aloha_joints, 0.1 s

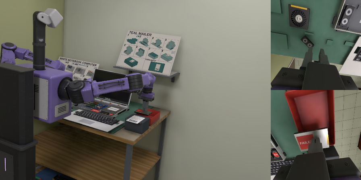R joints 118 57 52 78 -43 -97 43, 562 -423 909, 0 0 -100, 1 -100 0, 2. L joints 125 52 58 128 -46 -91 95, 379 170 910, -5 0 -100, 1 -100 0, 22. Torso joints 681. Base. Camera -1002 -1055 1486, 88 40 -26, 44 -89 10
[2.184, 0.909, 1.008, 2.235, -0.795, -1.589, 1.654, 0.24, 2.064, 0.997, 0.910, 1.358, -0.751, -1.685, 0.753, 0.02, 0.681, 0.000, 0.000, 0.000]

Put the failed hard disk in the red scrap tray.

[2.183, 0.911, 1.008, 2.235, -0.796, -1.589, 1.653, 0.24, 2.007, 1.002, 0.905, 1.321, -0.788, -1.620, 0.686, 0.00, 0.681, 0.000, 0.000, 0.000]
